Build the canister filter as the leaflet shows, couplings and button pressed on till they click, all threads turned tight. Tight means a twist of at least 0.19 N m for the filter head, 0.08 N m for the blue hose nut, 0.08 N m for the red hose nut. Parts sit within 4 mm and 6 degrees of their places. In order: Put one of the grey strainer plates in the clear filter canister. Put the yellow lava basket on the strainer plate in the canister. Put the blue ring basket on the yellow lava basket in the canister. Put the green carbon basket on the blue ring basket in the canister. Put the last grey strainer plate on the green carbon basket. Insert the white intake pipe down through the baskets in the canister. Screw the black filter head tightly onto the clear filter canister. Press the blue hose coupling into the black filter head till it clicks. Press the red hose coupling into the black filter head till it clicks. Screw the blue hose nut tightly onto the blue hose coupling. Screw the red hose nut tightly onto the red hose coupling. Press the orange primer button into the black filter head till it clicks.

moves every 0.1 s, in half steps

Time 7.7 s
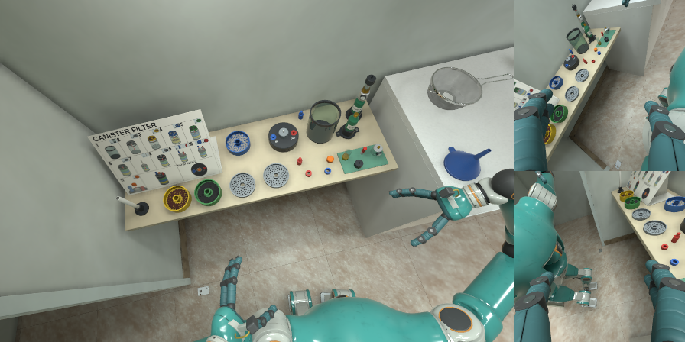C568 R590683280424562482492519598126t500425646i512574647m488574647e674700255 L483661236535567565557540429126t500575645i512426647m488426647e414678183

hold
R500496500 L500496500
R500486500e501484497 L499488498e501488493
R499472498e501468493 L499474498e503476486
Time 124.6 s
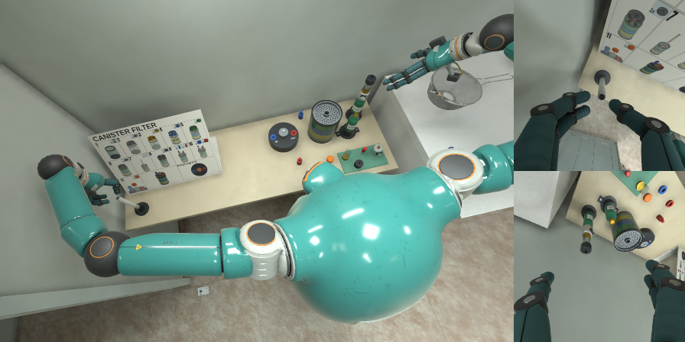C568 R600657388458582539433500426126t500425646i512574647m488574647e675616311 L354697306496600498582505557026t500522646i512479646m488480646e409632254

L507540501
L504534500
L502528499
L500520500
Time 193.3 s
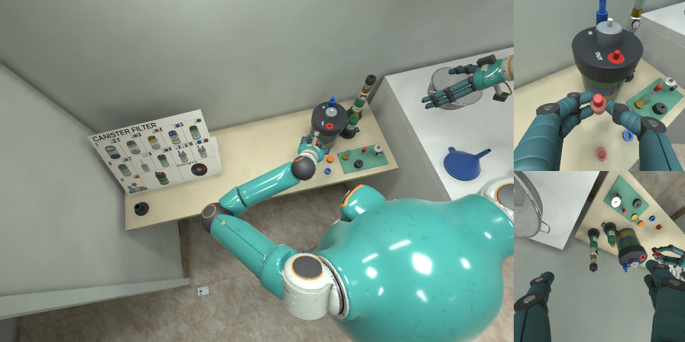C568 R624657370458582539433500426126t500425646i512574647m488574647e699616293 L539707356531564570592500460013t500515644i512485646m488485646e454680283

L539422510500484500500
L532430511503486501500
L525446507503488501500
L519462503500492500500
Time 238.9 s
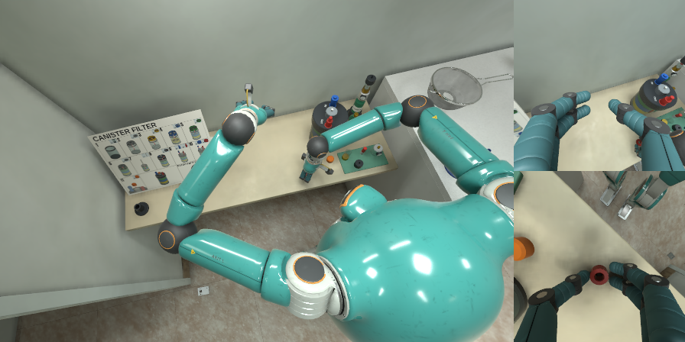C568 R534744339500600500444500417025t500479645i512522646m488521647e604663354 L486657361513567574599499484025t500522645i512480646m488480647e437652266

Rt500505500i500496500m500495500
Rt500505500i500496500m500495500
Ri500496500m500495500
Rt500499500i500496500m500500499
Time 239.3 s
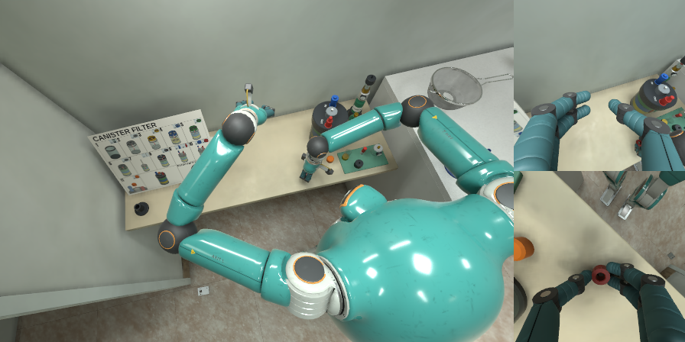C568 R534744339500600500444500417019t500482646i512518646m488518647e604663354 L486657361513567574599499484025t500522645i512480646m488480647e437652266

Ri500496500m500500499
Rt500502499i500501500m500498499
Rt500511496i500496498m500492498
R501496502t500515495i500493497m500489497
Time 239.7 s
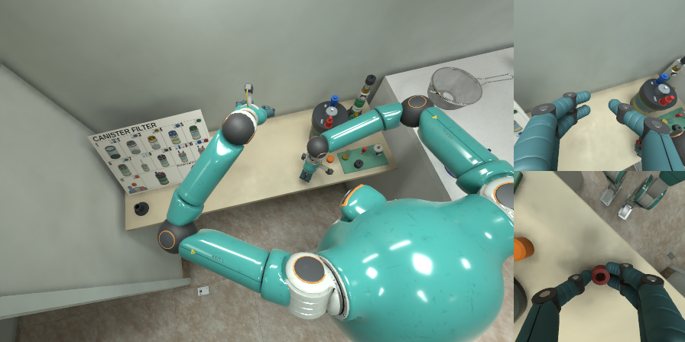C568 R534744339500600500444500417017t500483645i512517646m488518646e604663354 L486657361513567574599499484025t500522645i512480646m488480647e437652266

R501480502500496500500t500511497i500493498m500491498
R502458506500488500500t500511496i500492497m500489496
R507436512500468500500t500513495i500490497m500487496
R512420519500446500500t500514494i500489496m500486495
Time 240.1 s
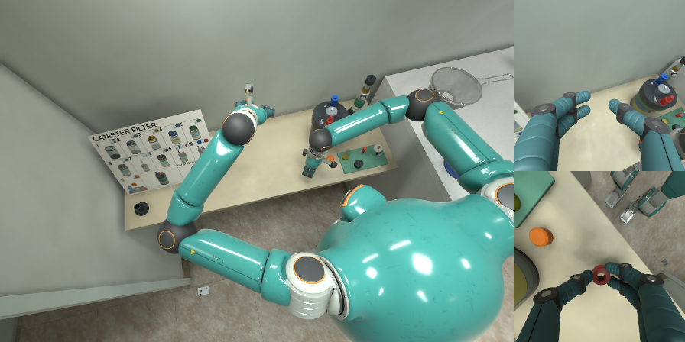C568 R536733342500600500460500409016t500483645i512516646m488517647e606658356 L486656361513567574599499484025t500522645i512480646m488480647e437652266

R513408523500432500500t500515494m500486495e522432513
R514404524500428500500m500486495
R515402526500426500500t500516493i500489496m500485494
R518404527500426500500t500518491i500487495m500483493
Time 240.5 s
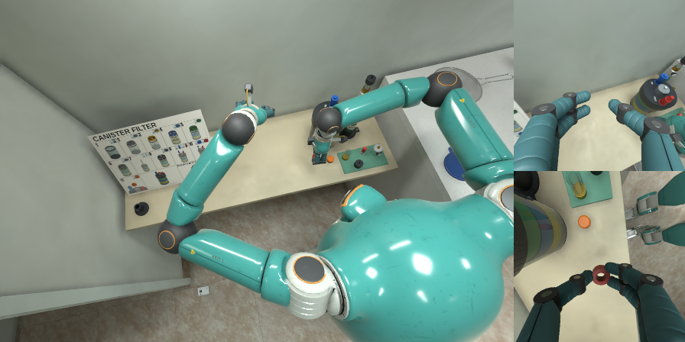C568 R539712347499600500512500401015t500484645i512515646m488517646e611644358 L486657361513567574599499484025t500522645i512480646m488480647e437652266

R519404531500426500500t500520491i500486495m500482493
R520408535500426500500
R523412542500426500500
R526418548502426499500e527458498
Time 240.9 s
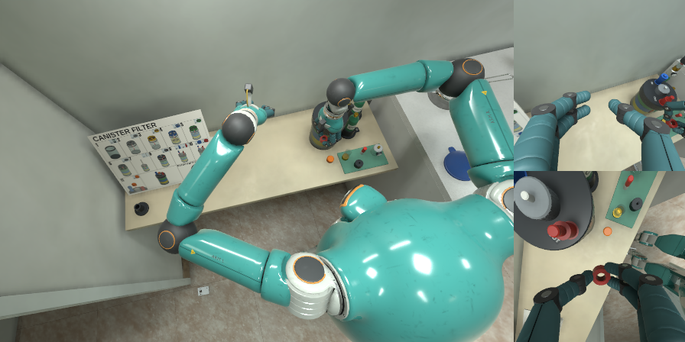C568 R544692355499600500562500422015t500484645i512515646m488517646e618634358 L486657361513567574599499484025t500522645i512480646m488480647e437652266

R530430553502432499500e527464498
R531446555500438500500e527478498
R528466549500452500500
R521480537502466499500
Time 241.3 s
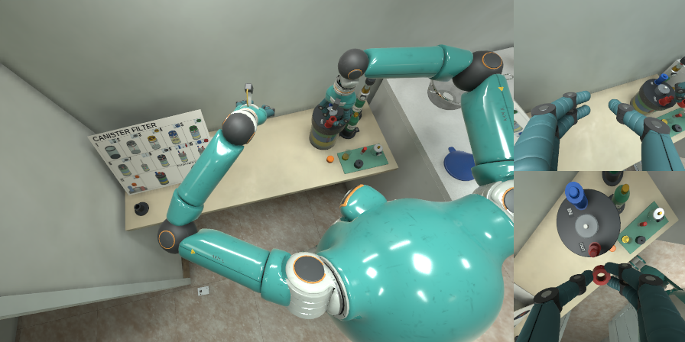C568 R550682366499600500588501453015t500484645i512515646m488517646e623629358 L486656361513566574599499484025t500522645i512480646m488480647e437652266

R512494519500482500500
R504498505500494500500
hold
hold
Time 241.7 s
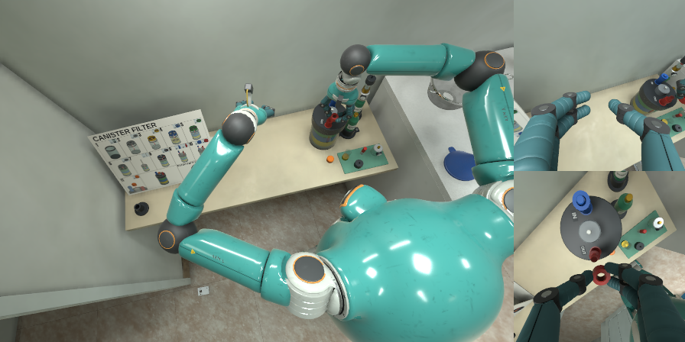C568 R551681367499600500591500458015t500484645i512515646m488517646e625629358 L486657361513567574599499484025t500522645i512480646m488480647e437652266

hold
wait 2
R496510512499500496500m500481492
R494520524496500495500
R494522524496500495500
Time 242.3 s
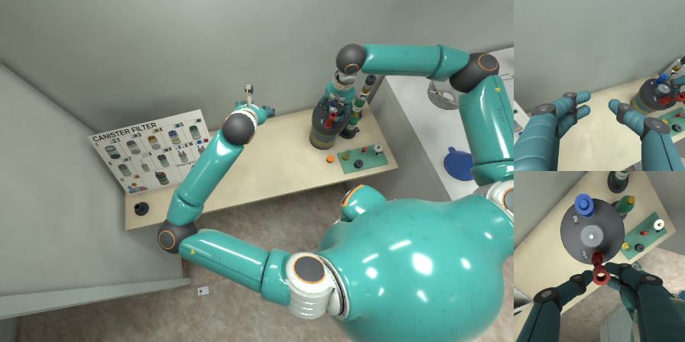C568 R550684370502600498591497458015t500484645i512515646m488517646e622630358 L486657361513567574599499484025t500522645i512480646m488480647e437652266

R496516517
R497514510
R499514503500500500500
R500516500
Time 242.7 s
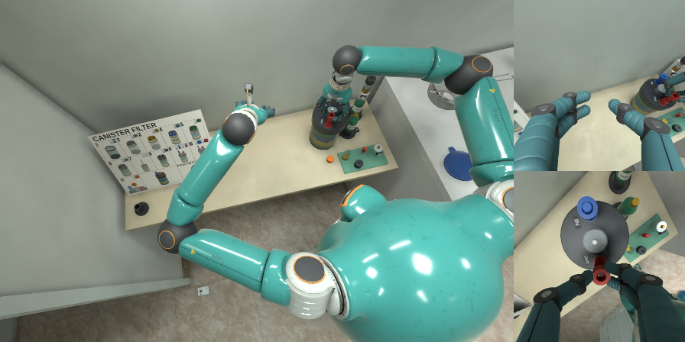C568 R550687372503600497591496458015t500484645i512515646m488517646e621632358 L486656361513567574599499484025t500522645i512480646m488480647e437652266

R500518500
R500518500
R500516500
hold
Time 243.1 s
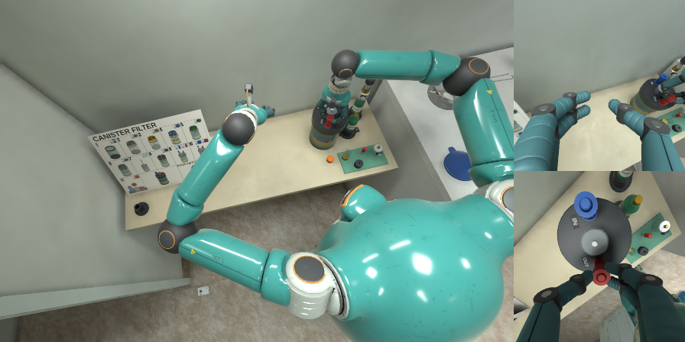C568 R550690372503600497591496458015t500484645i512515646m488517646e621634358 L486656361513567574599499484025t500522645i512480646m488480647e437652266

R500504500
hold
hold
R501504502500548500500
R501504504498596501500e508494499
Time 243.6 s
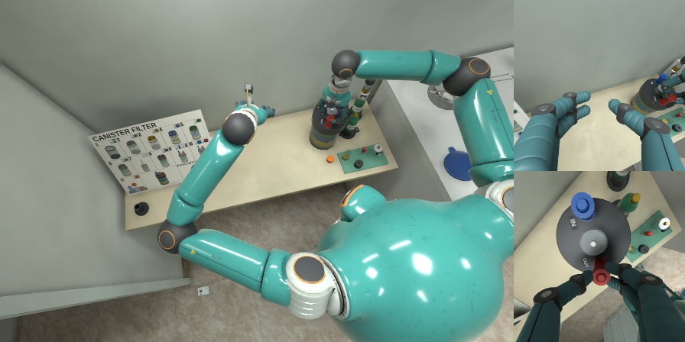C568 R550690372502600497584496446015t500484645i512515646m488517646e621634358 L486657361513567574599499484025t500522645i512480646m488480647e437652266

R503504503498616501500
R503504501500618500500
R503504501500618500500e513492499
R503504501500618500500
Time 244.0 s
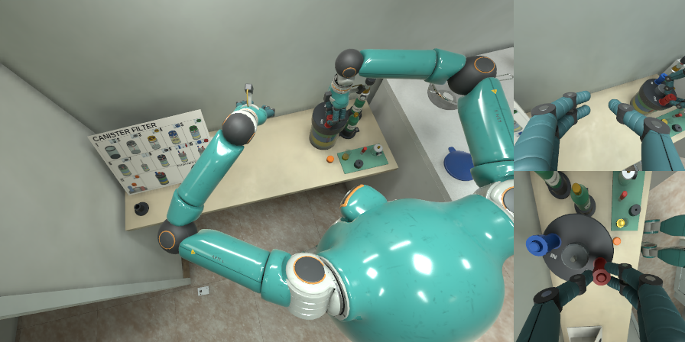C568 R550690372499600496515496401015t500484645i512515646m488517646e624632358 L486657361513567574599499484025t500522645i512480646m488480647e437652266

R503504501498618501500
R503504501498618501500e510488498
R502504499500618500500
R502504499500618500500
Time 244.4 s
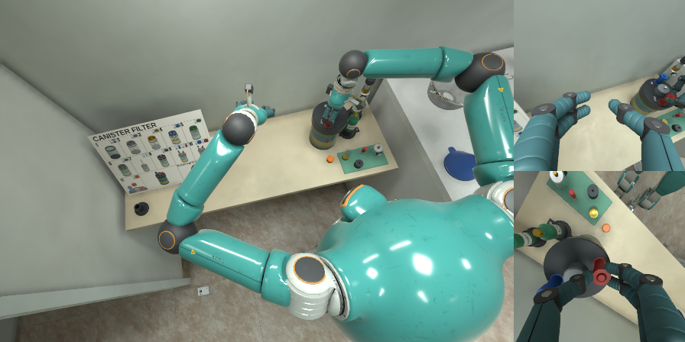C568 R551691372496600499434496425015t500484645i512515646m488517646e626630358 L486656361513567574599499484025t500522645i512480646m488480647e437652266

R500504500500618500500t500518492m500480492e504486499
R500504500498618501500
R500504500498618501500
R500504500500618500500e494484496
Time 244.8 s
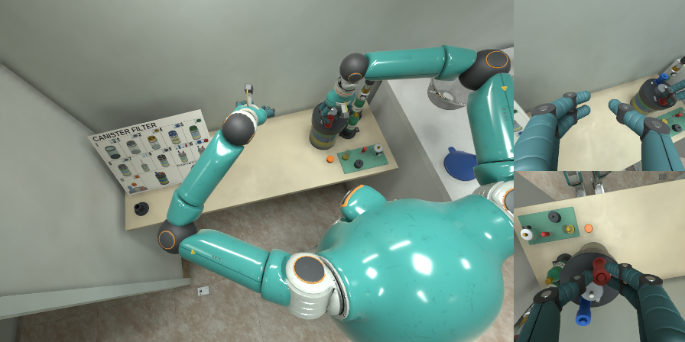C568 R551691371496600502400496501015t500484645i512515646m488517646e626627357 L486657361513567574599499484025t500522645i512480646m488480647e437652266

R500504500500620500500
R500504500500618500500
R498504501498618501500e486486497
R499504503498618501500
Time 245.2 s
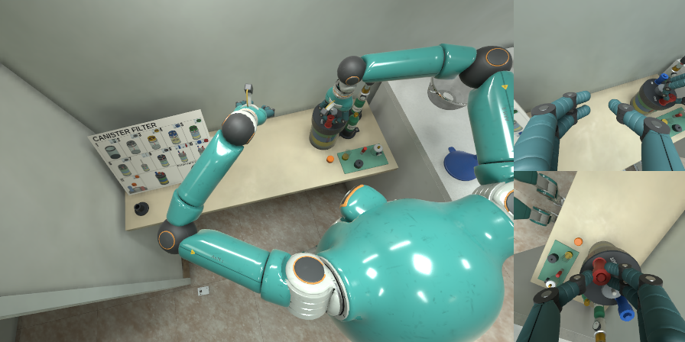C568 R550691371499600504436496577015t500484645i512515646m488517646e624624357 L486657361513567574599499484025t500522645i512480646m488480647e437652266

R499504503500618500500
R499504503499620498500e483488496
R499504503497618499500
R499504503500618500500
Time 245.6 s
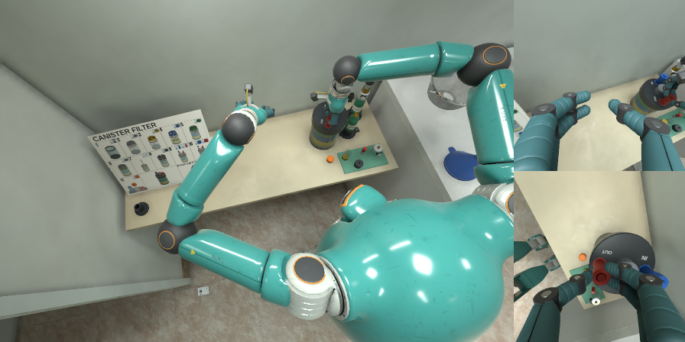C568 R550691371502600503518497598015t500484645i512515646m488517646e621621356 L486656361513566574599499484025t500522645i512480646m488480647e437651266

R500504504500618500500e488486496
R500504504500618500500
R501504504500618500500
R501504504500610500500
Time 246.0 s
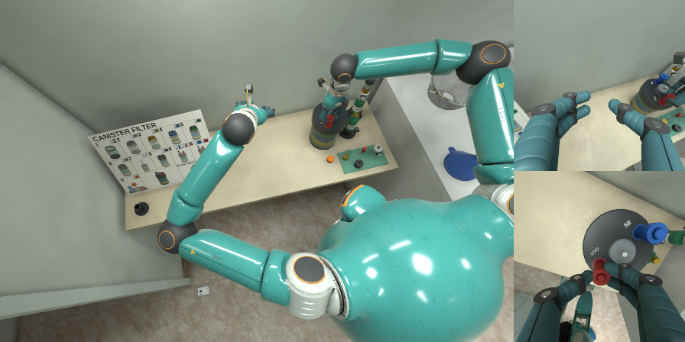C568 R549691371504600501587496550015t500484645i512515646m488517646e619619355 L486657361513567574599499484025t500522645i512480646m488480647e437652266

R501504502500568500500e494492496
R501504502500526500500
hold
hold
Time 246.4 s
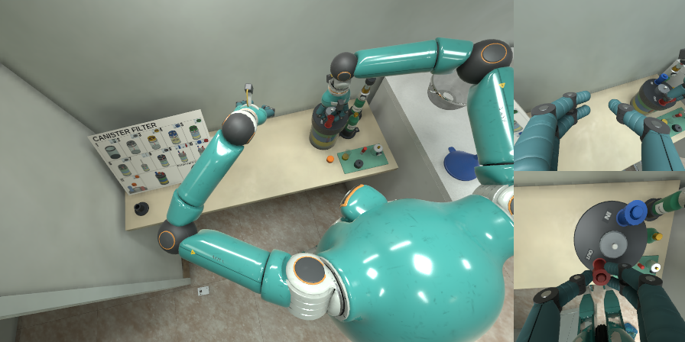C568 R549691372504600500598496521015t500484645i512515646m488517646e618618354 L486656361513567574599499484025t500522645i512480646m488480647e437651266

R500502500t500514494i500490496m500485494
Rt500505498i500497499m500495498
R500500500t500499500i500501500m500501500
R500500500500492500500t500498500i500502500m500502500
R502502499500454500500t500497500i500503500m500503500
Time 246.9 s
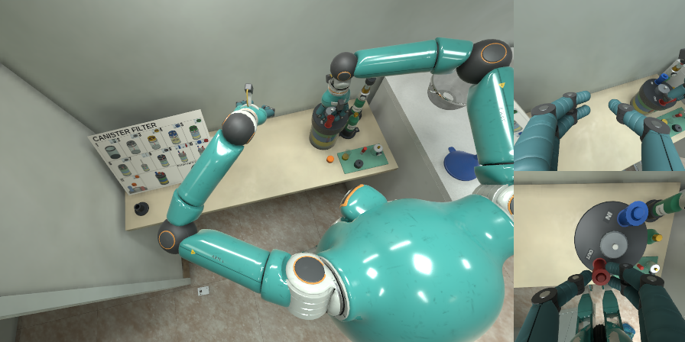C568 R549691372504600500596496527019t500481645i512517646m488519646e618618354 L486657361513567574599499484025t500522645i512480646m488480647e437652266

R502502499499414503500t500496500i500504500m500504500
R504500499500396504500t500495500i500505500m500504500e515510505
R504496499500392504500m500502500
R503496501499390503500i500503500m500501500
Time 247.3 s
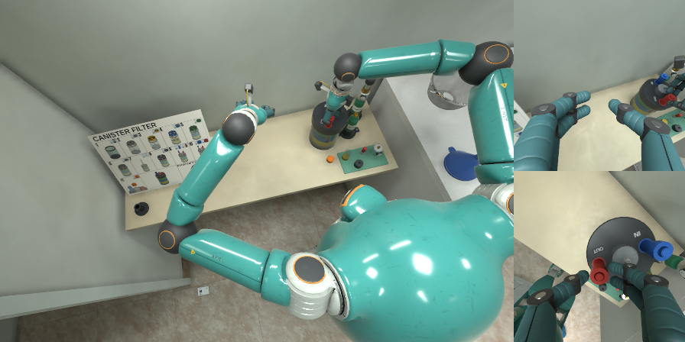C568 R550690371501600501550499586028t500476645i512522646m488523647e621620355 L486656361513567574599499484025t500522645i512480646m488480647e437652266

R501498502498390501500
R501500502498390501500e506510504
R500500500498392501500
R500500500500392500500
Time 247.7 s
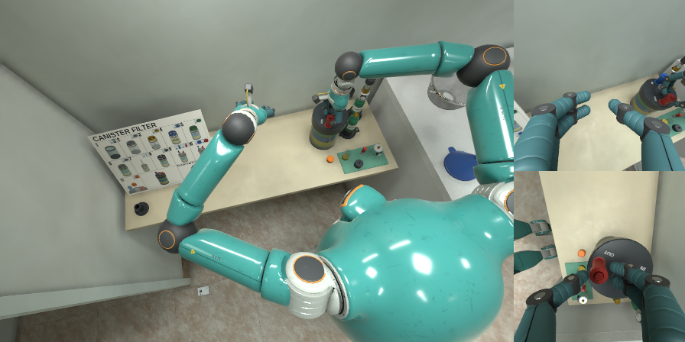C568 R550690371500600500472500596029t500476645i512523646m488523647e622623357 L486657361513567574599499484025t500522645i512480646m488480647e437652266

R500498500500392500500
R500500500500390500500e501508502
R500502500500390500500
R500500500502392499500
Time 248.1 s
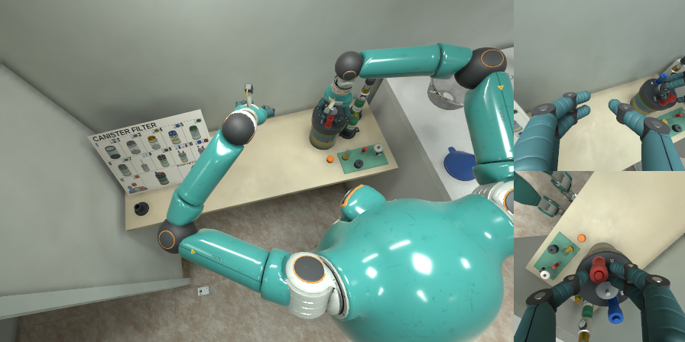C568 R550690372500600500411500545030t500476645i512523646m488523647e623626357 L486656361513567574599499484025t500522645i512480646m488480647e437652266

R500502500500392500500
R500500500500390500500e500508500
R500502500500390500500
R499500498500392500500
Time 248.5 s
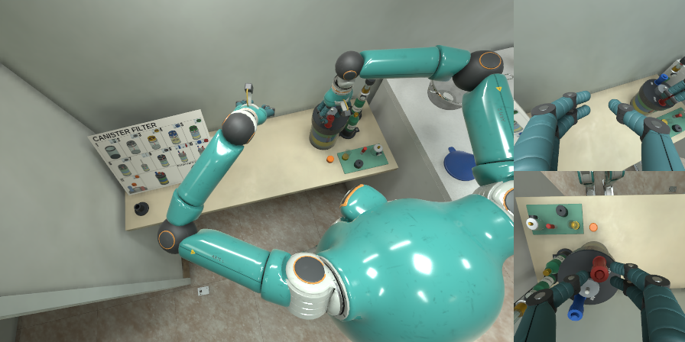C568 R550690372500600500406500466030t500476645i512523646m488523647e623628357 L486656361513566574599499484025t500522645i512480646m488480647e437651266

R500502500500392500500e501508502
R500500500500390500500
R500500500502390499500
R500502500500392500500
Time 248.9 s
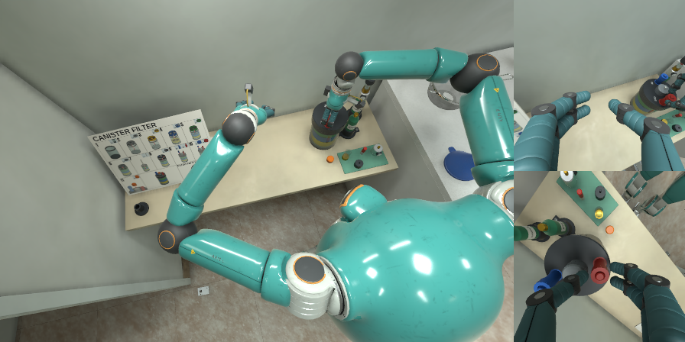C568 R550690372500600500460500408030t500476645i512523646m488523647e623631358 L486657361513567574599499484025t500522645i512480646m488480647e437652266

R500500500500392500500e501504502
R500500500500390500500
R500500500500398500500
R500500500501436502500
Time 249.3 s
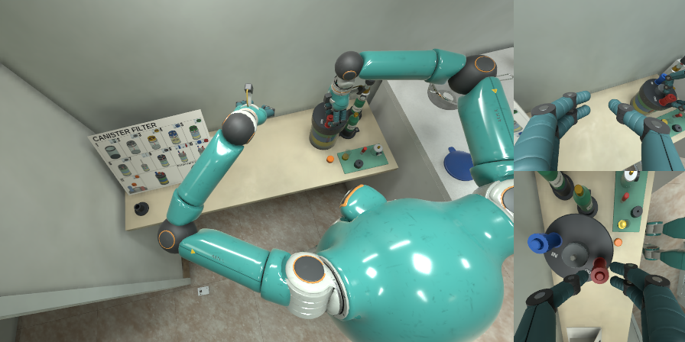C568 R550690372500600500533500406030t500476645i512523646m488523647e623632358 L486656361513567574599499484025t500522645i512480646m488480647e437652266

R500500500
R500500500500496500500
hold
hold
Rt500504500i500497500m500496500
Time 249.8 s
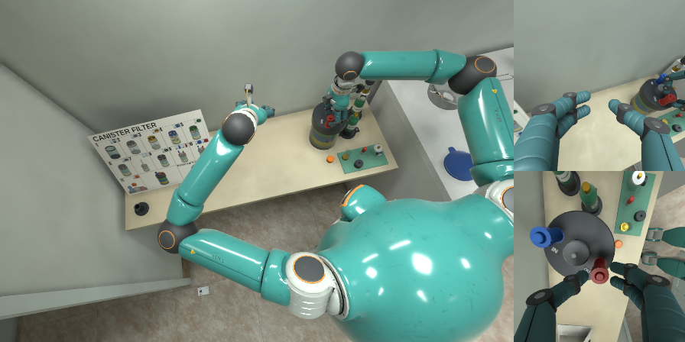C568 R550690371500600500537500407030t500476645i512523646m488523647e623633358 L486656361513567574599499484025t500522645i512480646m488480647e437652266

R502502499i500496500m500495500
Rt500504500
Rt500504500i500496500m500495500
Rt500499500i500496500m500495500
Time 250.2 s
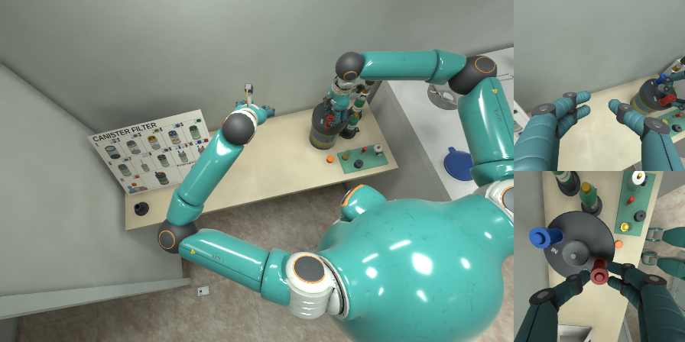C568 R550690371500600500537500407022t500479645i512519646m488518647e624633358 L486657361513567574599499484025t500522645i512480646m488480647e437652266

Ri500496500m500495500
Ri500496500m500500499
R500500500500508500500i500496500m500501499
R500502500500546500500i500496500m500501500e499492498
